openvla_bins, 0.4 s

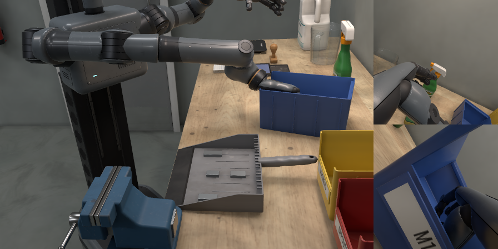R 303 -14 1061, 28 96 -1, 92 -27 -30, 0, tips 17 34 107, 25 54 109, 6 45 63, -13 42 57. L 255 -383 1199, 29 80 -53, -95 17 -27, 96, tips 17 13 122, 29 -106 123, 6 -107 125, -18 -107 121. Camera 541, -8 -88 -48

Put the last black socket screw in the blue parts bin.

128 132 130 128 128 128 3 127 122 130 129 133 131 128 128 128 128 128 127 128 128 128 128 128 128 255 128 128 128 128 128 128 128 128 128 128 128 128
